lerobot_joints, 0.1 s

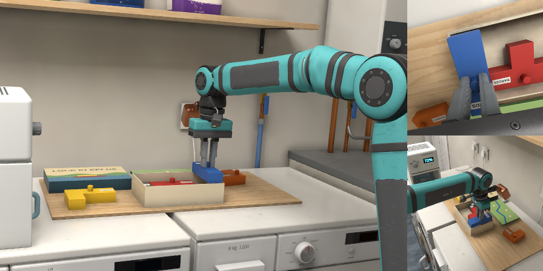R joints 3 8 91 0 80 13, 738 -30 106, 1 0 -100, 28 96 1, 13. Base. Camera -343 864 428, 77 -62 -17, -62 -78 6
{"j1.pos": 2.7, "j2.pos": 7.6, "j3.pos": 91.3, "j4.pos": 0.3, "j5.pos": 80.3, "j6.pos": 13.5, "grip.pos": 12, "forward.pos": 0.0, "left.pos": 0.0, "turn_left.pos": 0.0}

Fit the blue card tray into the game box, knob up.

{"j1.pos": 2.7, "j2.pos": 7.7, "j3.pos": 93.0, "j4.pos": 0.4, "j5.pos": 78.5, "j6.pos": 13.4, "grip.pos": 8, "forward.pos": 0.0, "left.pos": 0.0, "turn_left.pos": 0.0}
